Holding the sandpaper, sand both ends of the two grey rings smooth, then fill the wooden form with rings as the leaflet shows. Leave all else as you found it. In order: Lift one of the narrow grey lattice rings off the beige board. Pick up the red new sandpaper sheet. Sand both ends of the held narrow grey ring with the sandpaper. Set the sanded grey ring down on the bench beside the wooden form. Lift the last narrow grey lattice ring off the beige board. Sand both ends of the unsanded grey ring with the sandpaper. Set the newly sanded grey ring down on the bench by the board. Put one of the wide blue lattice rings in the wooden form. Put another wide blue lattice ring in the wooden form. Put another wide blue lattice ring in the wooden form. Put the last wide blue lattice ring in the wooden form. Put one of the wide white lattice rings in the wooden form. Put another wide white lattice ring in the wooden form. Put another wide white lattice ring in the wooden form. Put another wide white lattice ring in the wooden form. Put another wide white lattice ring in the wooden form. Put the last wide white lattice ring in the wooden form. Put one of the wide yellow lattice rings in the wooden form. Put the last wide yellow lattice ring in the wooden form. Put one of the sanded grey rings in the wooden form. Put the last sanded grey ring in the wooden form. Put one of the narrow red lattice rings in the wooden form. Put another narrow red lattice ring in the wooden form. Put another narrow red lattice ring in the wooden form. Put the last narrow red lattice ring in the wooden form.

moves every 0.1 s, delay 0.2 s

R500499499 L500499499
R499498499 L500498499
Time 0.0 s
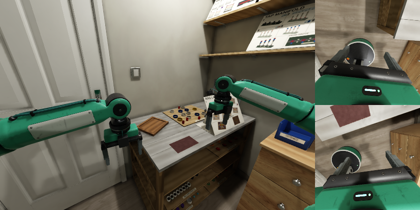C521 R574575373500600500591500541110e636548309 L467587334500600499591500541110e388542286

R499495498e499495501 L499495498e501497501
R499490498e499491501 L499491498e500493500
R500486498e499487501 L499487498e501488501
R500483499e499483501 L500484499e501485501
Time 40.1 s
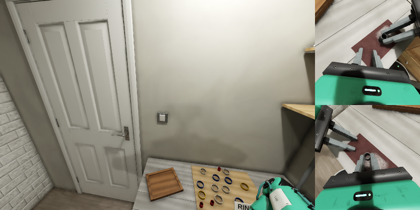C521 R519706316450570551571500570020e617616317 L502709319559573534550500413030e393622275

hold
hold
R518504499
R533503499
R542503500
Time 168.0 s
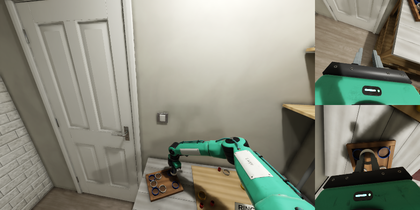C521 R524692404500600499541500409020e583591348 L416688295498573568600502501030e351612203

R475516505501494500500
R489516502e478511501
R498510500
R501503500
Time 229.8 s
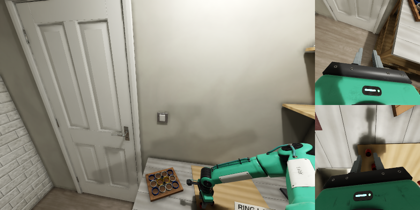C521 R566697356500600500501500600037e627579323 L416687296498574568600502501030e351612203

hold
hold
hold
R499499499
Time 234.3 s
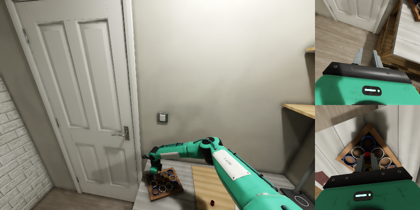C521 R496696395500600500527500596020e563594351 L416687295498573568600501501030e351612203

hold
hold
R502499499
hold
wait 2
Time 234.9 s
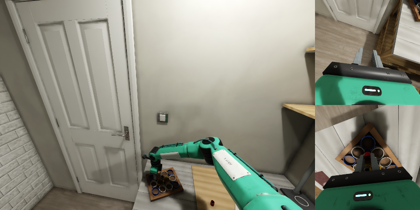C521 R496696395500600500527500596020e564594351 L416687295498573568600501501030e351612203

hold
R501501500
R501502500
R500502500
R500502500
R500503499
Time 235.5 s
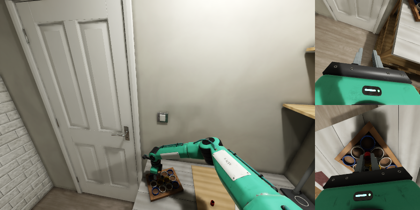C521 R496696396500600500527500596020e563594351 L416687295498573568600501501030e351612203

R501504499
R501505499
R501505499
R500504499
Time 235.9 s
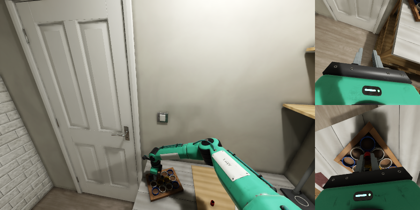C521 R496698396500600500527500596020e563596351 L416687295498573568600501501030e351612203

R500504499
R501504499
R501503499
hold
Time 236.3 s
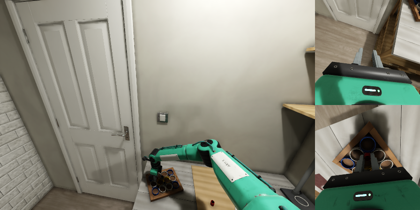C521 R496701396500600500527500596020e562597350 L416687295498573568600501501030e351612203

R501500499500500500510
R501499499500500500504
hold
hold
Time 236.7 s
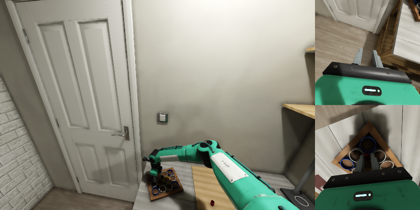C521 R496701396500600500527500596025e562597350 L416687295498573568600501501030e351612203

hold
hold
R501490499500500500507
R502480499
R508470497500501500500e516481503
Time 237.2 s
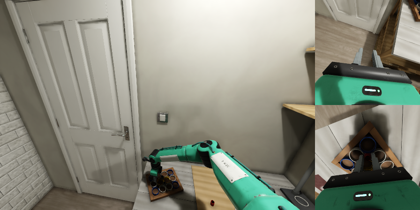C521 R496700395500600500527500596031e562597350 L416687295498573568600501501030e351612203

R518467492500502501500e526477503
R533476486500503500500
R546491480499504500500
R552500478499504500500
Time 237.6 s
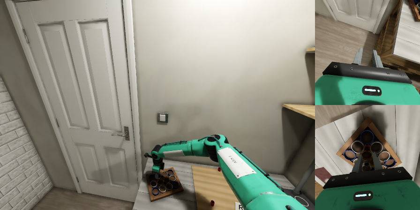C521 R503689393500600501529499596031e574588351 L416688295498573568600501501030e351612203

R552501478500504500503
R551501478500504500500e544491485
R551501477499504500500
R552501478499505500500
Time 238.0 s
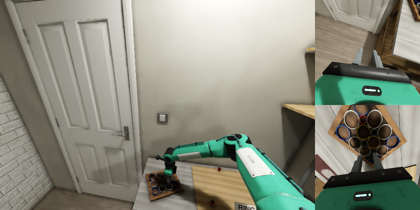C521 R527689383500600500535500594034e594585345 L416687295498573568600501501030e351612203

R552501478500505500500
R552501478500504500500
R551501477500504500500
R551501478500504500500e534491474
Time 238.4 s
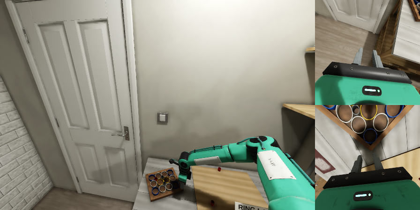C521 R549690374499600500541500591034e612582336 L416687295498573568600502501030e351612203

R551501478500504499500e532490473
R551500478500504500500e531490471
R550501478499505500503
R546505480500504500500
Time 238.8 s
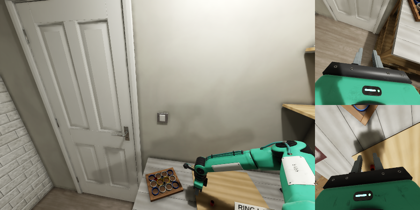C521 R570691365500600500547500588034e627578323 L416688295498573568600502501030e351612203

R541510482500504500500
R526514488
R511515495
R502510498
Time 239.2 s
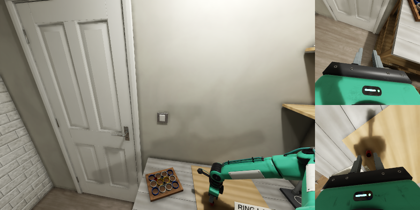C521 R584696359499600500551500586037e634576314 L416687296498573568600502501030e350612204

hold
hold
hold
hold
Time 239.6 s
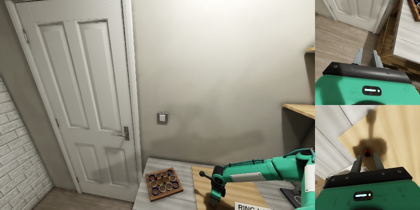C521 R584698359499600500551500586037e634577315 L416687296498573568600502501030e351612203

hold
R498499499
hold
R499499499
hold
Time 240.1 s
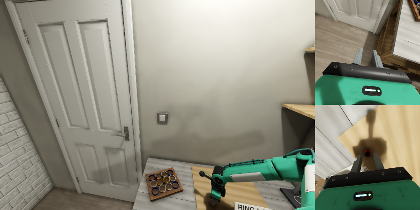C521 R584698359499600500551500586037e634577315 L416688295498573568600502501030e351612203

hold
R500504499
R500509500
R500511500
R500509500
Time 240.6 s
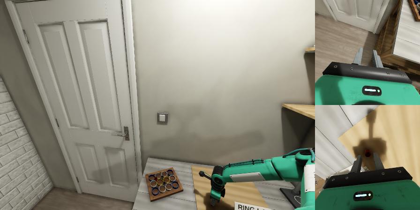C521 R584700359500600500551500586037e633578316 L416687296498573568600502501030e351612203

R501507499
R500504499
hold
hold
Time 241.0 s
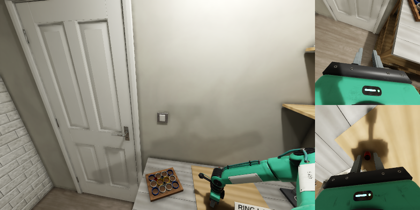C521 R584703359499600500551500586037e632580317 L416687296498573568600502501030e351612203

R500499499500500499463
hold
R500499499500500500500
hold
